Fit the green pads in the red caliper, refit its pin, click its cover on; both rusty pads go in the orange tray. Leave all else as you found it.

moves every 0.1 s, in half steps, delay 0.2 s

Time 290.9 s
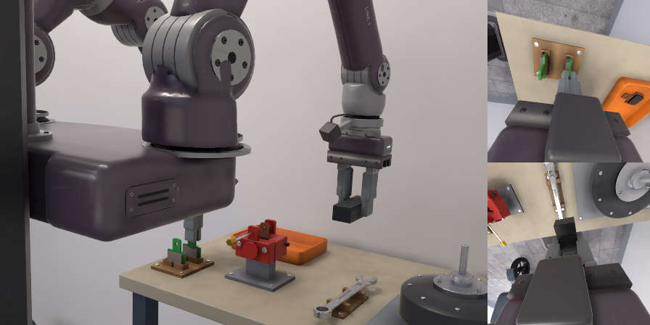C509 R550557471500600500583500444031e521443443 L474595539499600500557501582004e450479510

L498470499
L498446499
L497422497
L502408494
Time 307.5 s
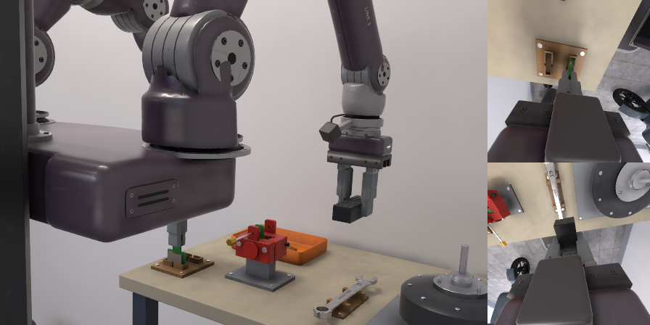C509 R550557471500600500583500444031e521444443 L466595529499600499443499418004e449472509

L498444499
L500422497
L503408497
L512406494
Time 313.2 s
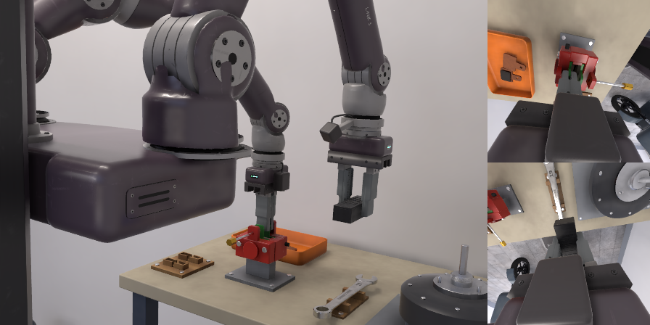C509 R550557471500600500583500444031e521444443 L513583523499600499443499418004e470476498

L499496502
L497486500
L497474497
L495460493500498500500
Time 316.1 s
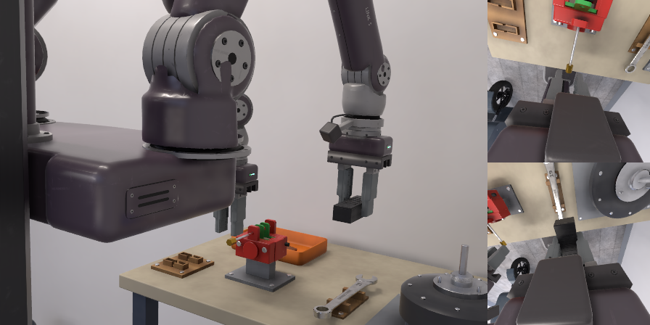C509 R550557471500600500583500444031e521444443 L495577496501600501583500444025e462458483

L497530500
L497524500
L498514499
L498506499
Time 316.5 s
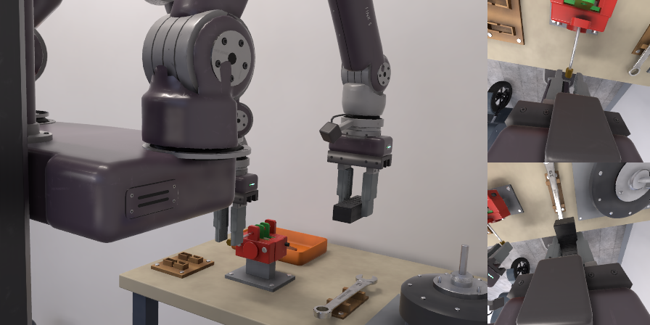C509 R550557471500600500583500444031e521444443 L495582496500600501583500444025e464462483

hold
hold
L497498500500500500474
hold
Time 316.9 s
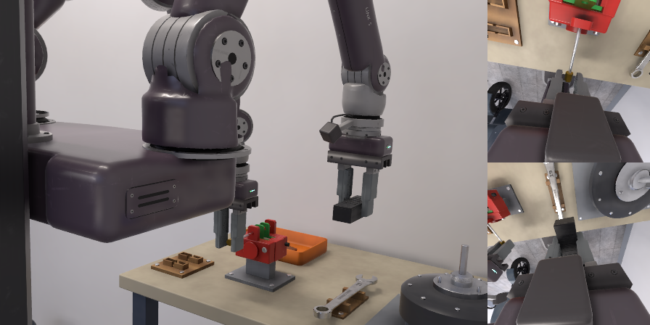C509 R550557471500600500583500444031e521444443 L495585496501600501583500444025e465464484

hold
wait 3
L501498506501500498500
L507498513503500497500
L514498521
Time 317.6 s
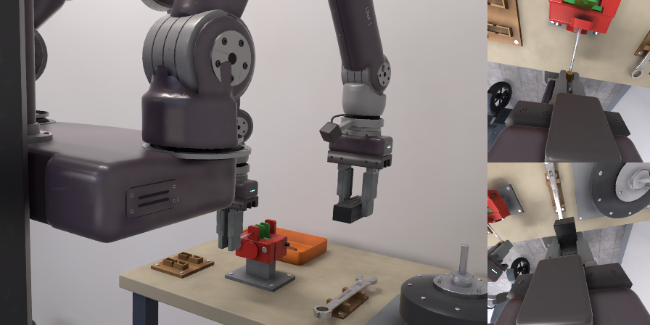C509 R550557471500600500583500444031e521444443 L495585496500600501583500444012e465464484

L520496529
L524496534501500496500
L527496537
L527496537
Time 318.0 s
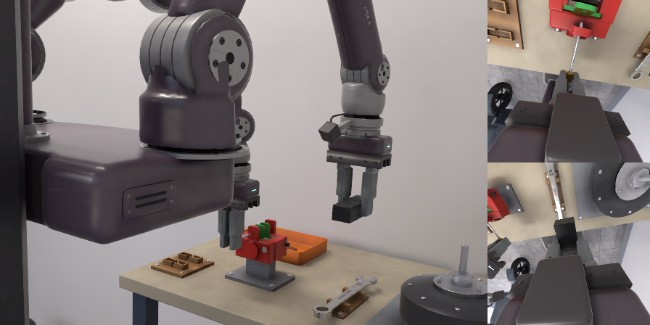C509 R550557470500600501583500444031e521444443 L496585498500600501582500443012e465465485

L525496536
L525496536
L524496534
L523496532
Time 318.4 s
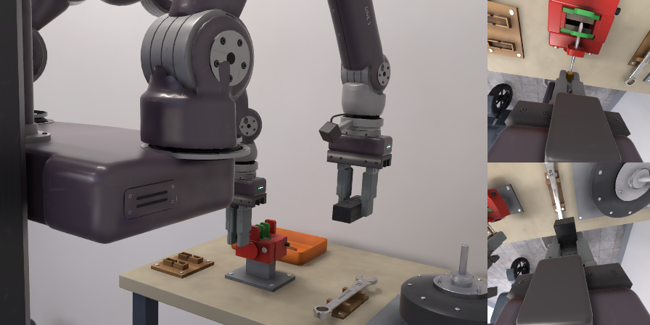C509 R550557471500600500583500444031e521444443 L499585503501600500582499443012e466467488

L520496529
hold
hold
L508496512
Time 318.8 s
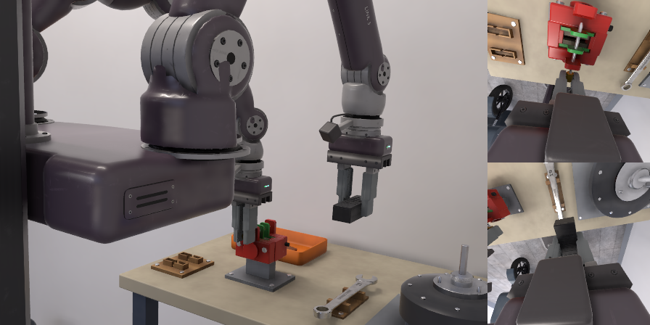C509 R550557471500600500583500444031e521444443 L502585507501600500582499443012e467469490

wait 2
L512496514
L513496518504498498500
L514496521
L514496521
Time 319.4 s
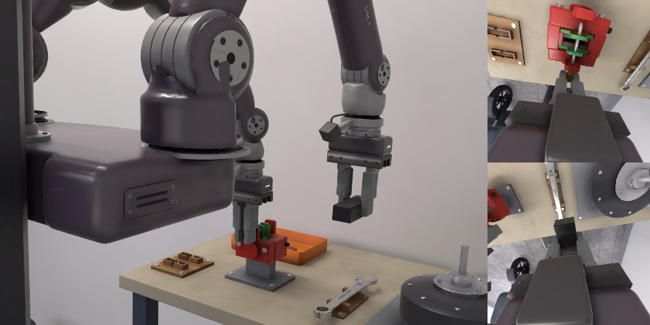C509 R550557471500600500583500444031e521444443 L503585507501600500582500443012e467469490

L514496521
L515496520
hold
hold
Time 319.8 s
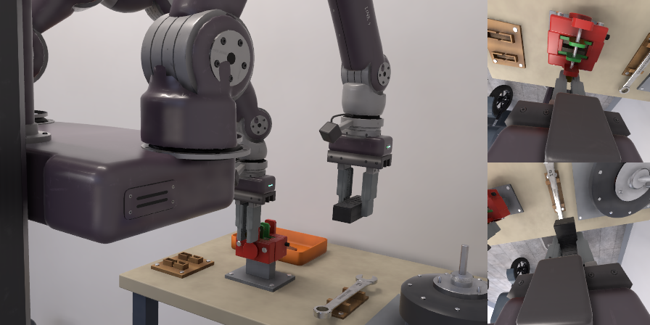C509 R550557471500600500583500444031e521444443 L504585509500600501583500444012e467470491

L505498509503500497500
L500498503500500497500
hold
L500498503501500498500
hold
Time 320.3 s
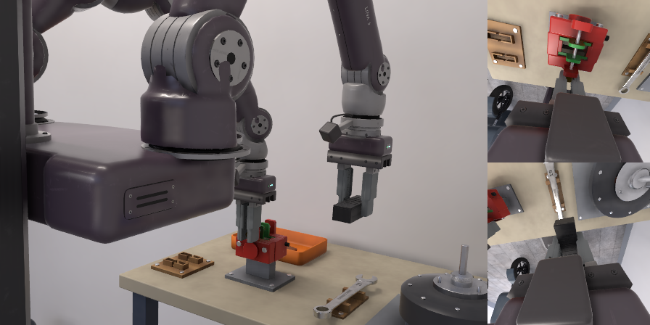C509 R550557471500600500583500444031e521444443 L504585509500600500583500444012e467470491

hold
L497498500500500500500
hold
hold
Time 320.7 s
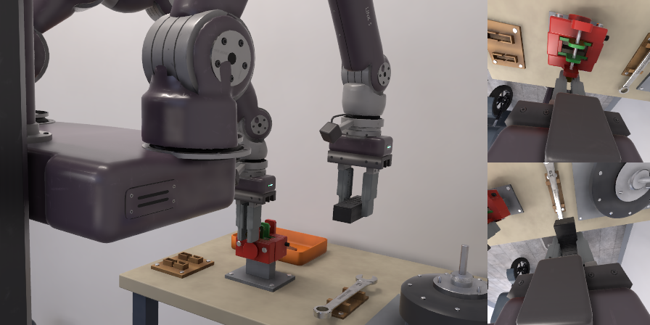C509 R550557471500600500583500444031e521444443 L504585509500600500582500443012e467470491

hold
L497498500500500500518
hold
hold
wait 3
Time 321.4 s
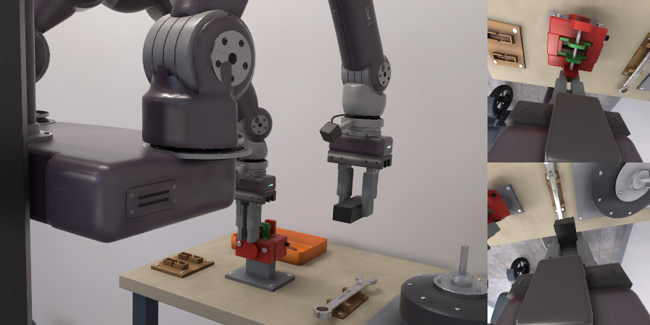C509 R550557471500600500583500444031e521444443 L504585509500600500582500443012e467470491

hold
L497490497501500498500
L497476497
R492500507 L493456497
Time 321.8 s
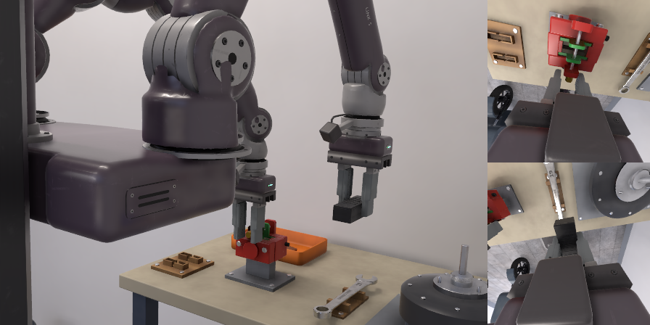C509 R550557471500600500583500444031e521444443 L504585509500600500582500443030e467470491

R485502516 L487436497
R471504533 L464434510
R457508550 L437444527
R444512570 L417456543
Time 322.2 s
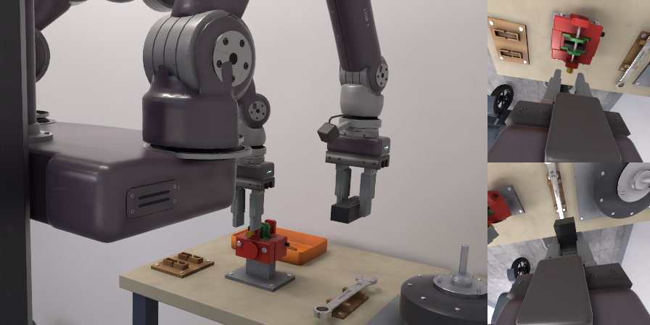C509 R549558473500600500583500444031e520444444 L503576509501600501582500443030e464462490

R435514584 L403466553
R429516589 L398470557500500503500
R430516587 L399470555
R429516589 L402470555
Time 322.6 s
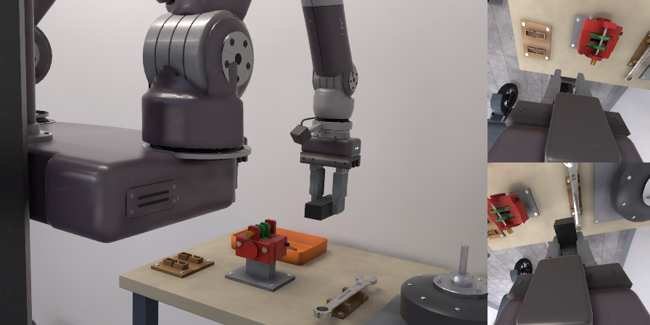C509 R538561487500600499583499444031e515447453 L487566517502600500582499443030e452452493

R430516590 L407474551500498503500
R434516585 L419478543
R440516578 L437482534
R454524558 L456486523
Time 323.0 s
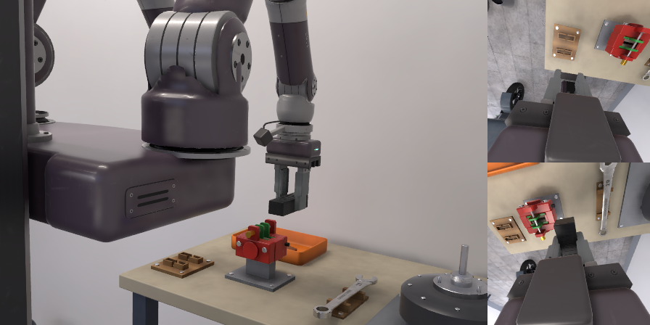C509 R524564506501600499583499444031e507454465 L467560529501600500583499444030e440445498

R467534538 L472490513
R484532520 L485494506
R495524506
R498512499
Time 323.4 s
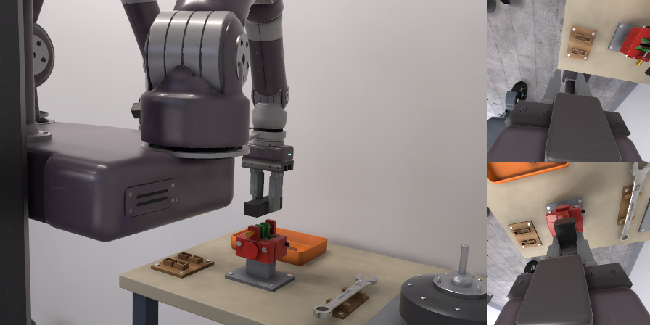C509 R514570519501600500583499444031e501463473 L457557534501600500583499444030e434443499

R500504497
hold
hold
hold
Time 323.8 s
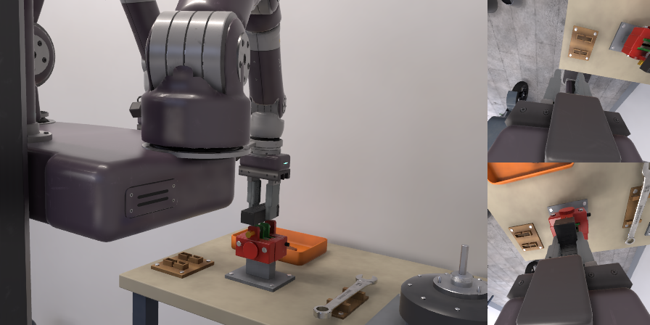C509 R513574520500600500583500444031e501465474 L457557535500600500583500444030e433443499

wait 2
R501498496 L503498497
R502498494
L503498497
R501498498
hold
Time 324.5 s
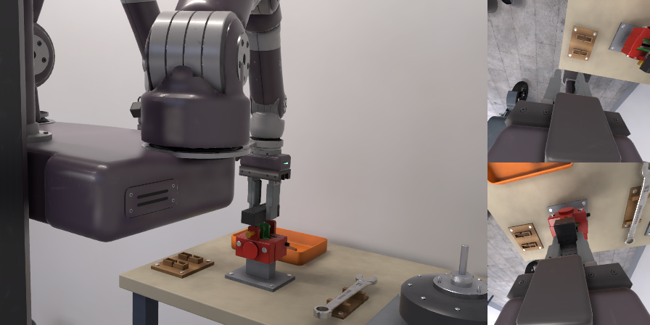C509 R514574520500600500583500444031e502465474 L457557535500600500583500444030e434443499

hold
R500502497
R500506497498502499500
R500512497
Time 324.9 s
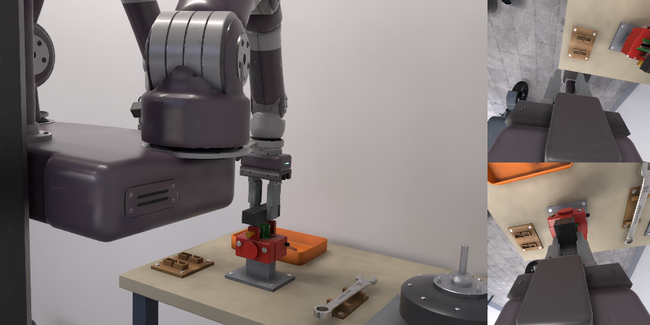C509 R514574520500600500583500444031e502465474 L457557534500600500583500444030e434443499

R500514497500500500500
R498514496
R497512495
R497508495
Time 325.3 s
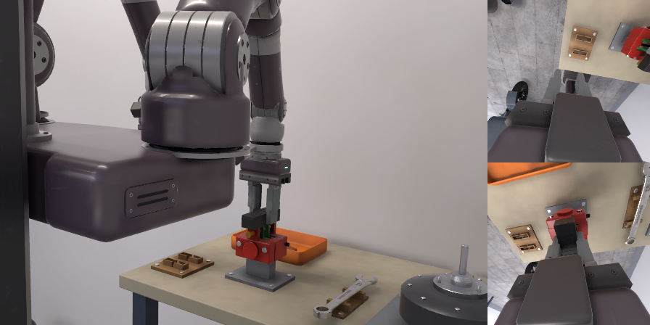C509 R514576520501600499583499444031e502467475 L457557535500600500583500444030e434443499

hold
hold
hold
R500504497
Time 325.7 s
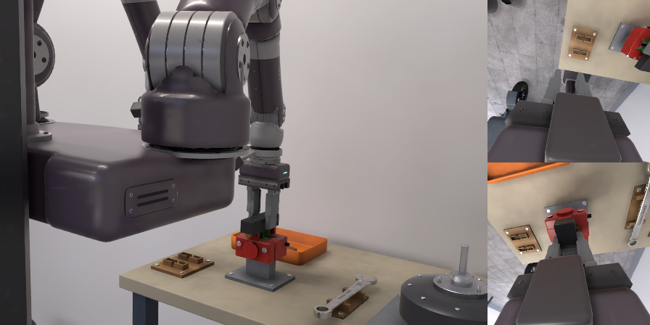C509 R513578520501600500583499444031e502469475 L457557534500600500583500444030e434443499

R500510497
R501516498
R500518497
R500516497
R499518494
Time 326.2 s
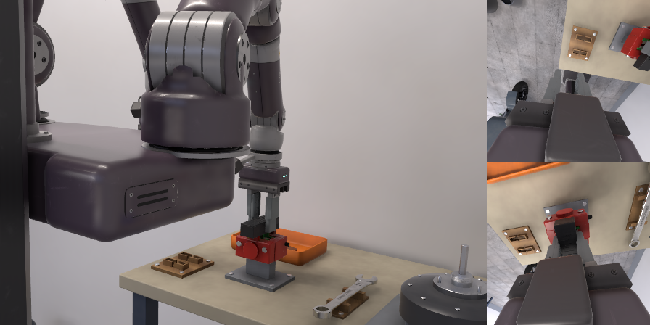C509 R514580520501600500583499444031e502470476 L457557534500600500583500444030e434443499

R499520494
hold
hold
hold
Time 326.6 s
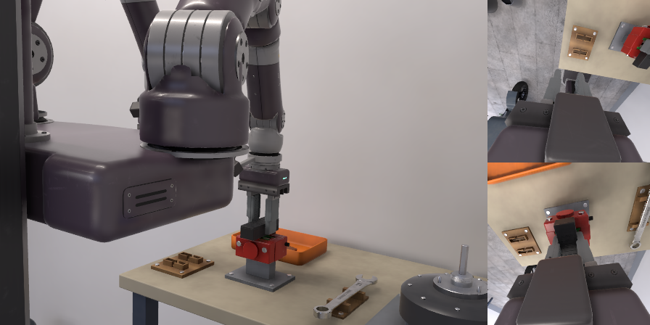C509 R513581520501600500583499444031e502471476 L457557534500600500583500444030e434443500

R501512496
R500506497
R500500497
R500496497
hold
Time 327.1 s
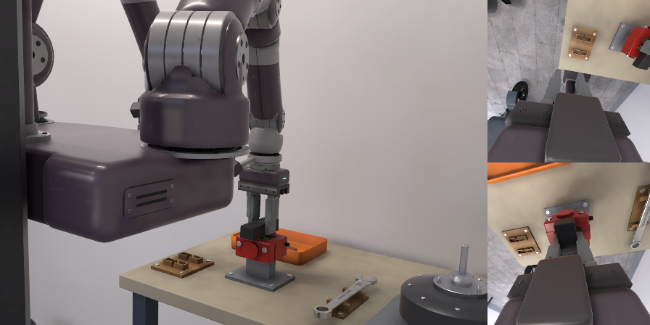C509 R513581520501600500583499444031e502471476 L457557534500600500583500444030e434443500

hold
hold
R500494500500500500529
hold
hold
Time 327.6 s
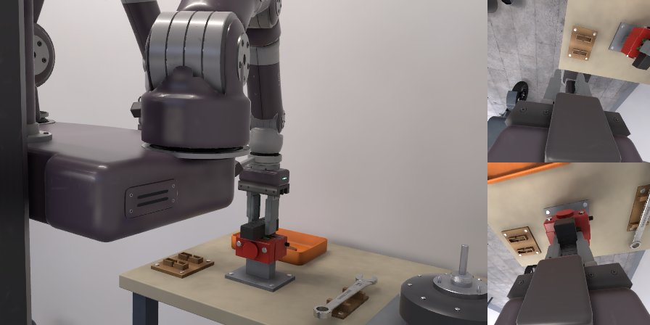C509 R513581520501600500583499444031e502471476 L457557535500600500583500444030e434443499

hold
R500494497
R500482497
R501464496
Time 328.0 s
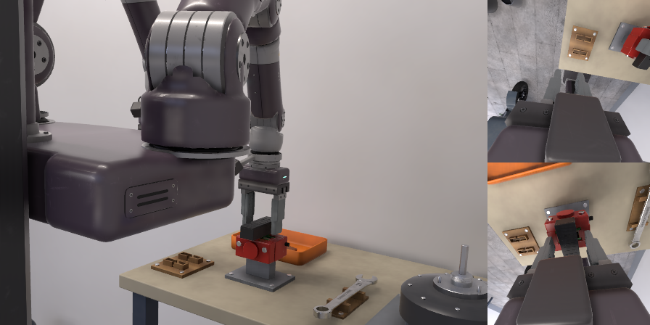C509 R513581520501600500583499444060e502471476 L457557534500600500583500444030e434443499

R499440494
R508430481
R522434456
R538444433
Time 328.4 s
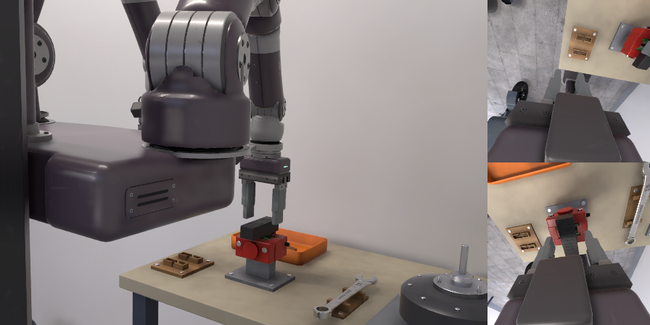C509 R514573520501600500583499444060e501465474 L457557535500600500583500444030e434443499

R549458414
R552468406
R554470404
R546472417
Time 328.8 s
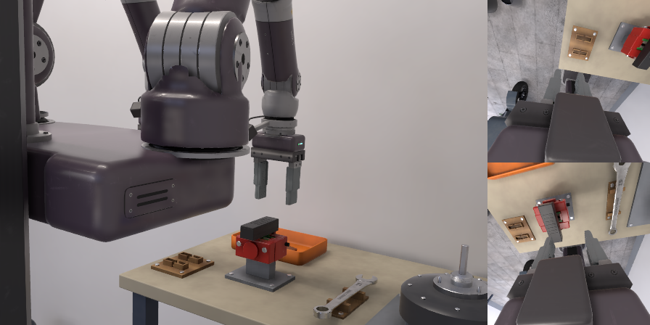C509 R520561507501600501583500444060e505452464 L457557534500600500583500444030e434443499

R537478432
R527484450
R518490465
R511494480
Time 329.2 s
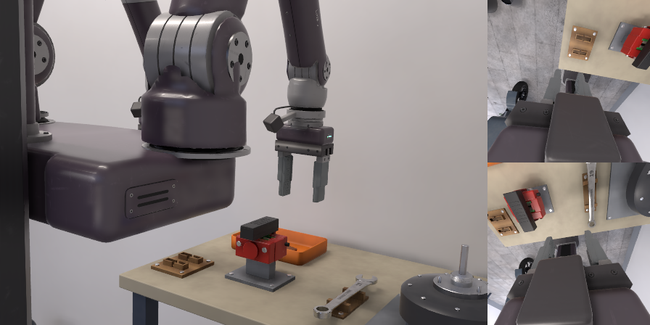C509 R530556490500600501583500444060e509444452 L457557534500600500583500444030e434443499

hold
hold
hold
hold
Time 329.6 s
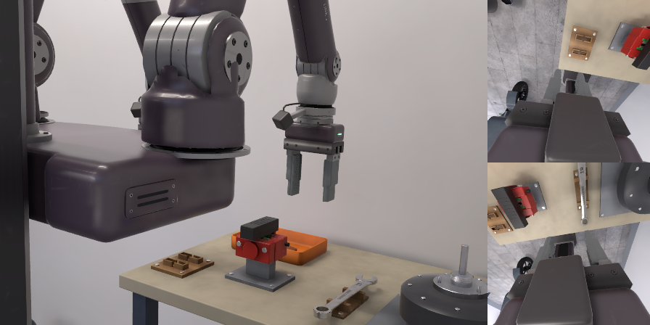C509 R533555485500600500583500444060e510442450 L457557534500600500583500444030e434443499

hold
hold
hold
hold
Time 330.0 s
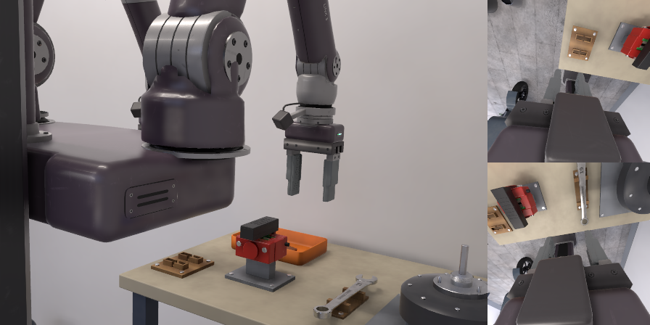C509 R533555486501600500583499444060e510442450 L457557534500600500583500444030e434443499

hold
hold
hold
hold
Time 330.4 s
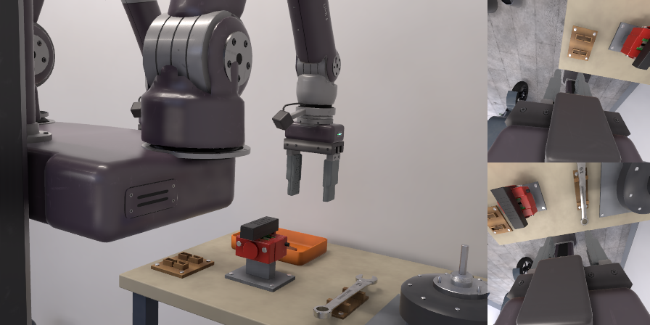C509 R533555486501600500583499444060e510442450 L457557534500600500583500444030e434443499

done
